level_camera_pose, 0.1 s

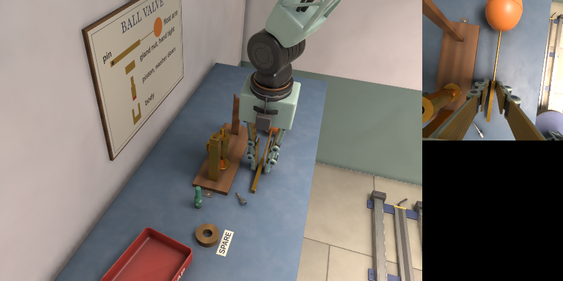R 145 613 678, 4 99 12, 95 0 -32, 23. Camera 645, 1 63 78, 100 -2 0
R536653419504599512595500468023

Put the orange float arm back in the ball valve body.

R536653419505599511595499468000
